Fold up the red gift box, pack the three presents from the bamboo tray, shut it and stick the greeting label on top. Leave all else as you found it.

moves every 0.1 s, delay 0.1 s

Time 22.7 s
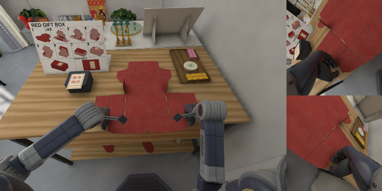C552 R556643324518597484490518598013t515532624i520559624m504562625r488562622l473564609e551632245 L455642319484597482499482402013t515468624i520441625m504439626r488438622l473436609e398610263 E497552

R496501498499499510500i501505502 L504500499501501490500i501495501
R497499498499498514500i502505502 L504497498501501486500i502493502
R497496499499498515500i502506501 L504494498501501485500i502493502
R496491500499498514500i502505501 L505490499501502485500e495500481
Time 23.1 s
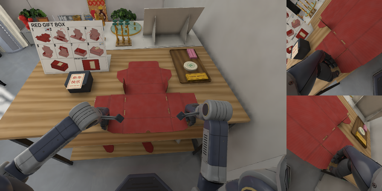C552 R556642323505598483489517598014t515532624i520560626m504562625r488562622l473564609e550632246 L454642319496598483498483402014t515468624i520439625m504439626r488438622l473436609e397612254 E497552

R494486499499497514500 L508486499501503486500i502496501e496499486
R489482498500496512500i503505501 L512482498501504487500
R483479498500494510500 L519478498501506489500
R474478498500490509500i503506502 L528477499501510491500
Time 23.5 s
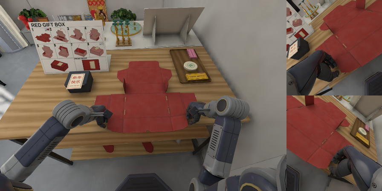C552 R555636324489598484485514598013t515532624i519559624m504562625r488562622l473564609e550632254 L455636320512598484494485401013t515468624i519440625m504439626r488438622l473436609e395611251 E497552

R466481497500485507500 L537480499501515493500i503494502
R459491496500479506500i504509503 L544490498501520494500i504491503
R455504495501474505500i504511504 L547503498502525495500
R458517494501475504500i504514505 L545517497502526496500i504487505e507502516
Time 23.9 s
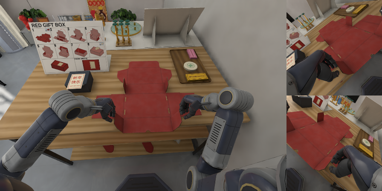C552 R544626325483597485466509594011t515532624i521555623m504562625r488562622l473564609e550631260 L467626322518597486476491403011t515468624i521445623m504439626r488438622l473436609e396610260 E497552

R464530494501479503500i504516506 L539529498501522498500i503485505
R471526498502485503500i502508502 L531526501502515497500i502493502
R479522498502491502500i500504500 L521522500502509498500
R487518498501496501500i499500499 L512518500502504499500i500499500
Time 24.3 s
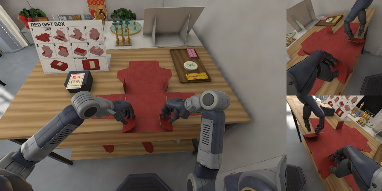C552 R527636323484597482438504578018t515532624i525569628m504562625r488562622l473564609e550632252 L484636321517597483445495416018t515468624i524431627m504439626r488438622l473436609e401612265 E497552

R494511499i498498499 L507511499i499502499
R498505500i498496499 L503505500i499504499
Ri498496499 Li498504499
R501503499500500500500i498496499 L500502499i498505499m500499500
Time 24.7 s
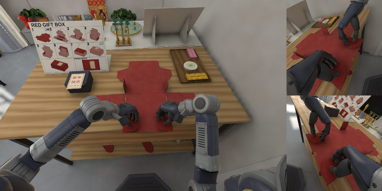C552 R524640323483597482436503577017t515532624i523567627m504562625r488562622l473564609e550632251 L487640322518597484443497418017t515468624i524433627m504439625r488438622l473436609e402613264 E497552

Ri498495500 Li498505499
Ri498496500 Li498505499
R503495498t500493500i498504499m500509501r500506499l500507500 L498495498t500507500i498496499m500491500r500493500l500493500
R507483496i498506499m500510501r500507500 L495482496i499494499m500489500
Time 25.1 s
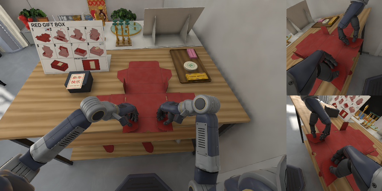C552 R524640323483597482436503577015t515532624i521563626m504561625r488562622l473564609e550632251 L487640322518597484443497418014t515468624i521438626m504439625r488438622l473436609e402613264 E497552

R511468498500499499500i500506500m500510501 L491468495500500501500m500489500
R515457500501498498500m500502500 L486457495501501503500i501496500m500497500e486479518
R515459506502496498500m500498500e503491544 L486460496503503504500m500502501
R511472514502492498500e516490539 L490474497505506505500
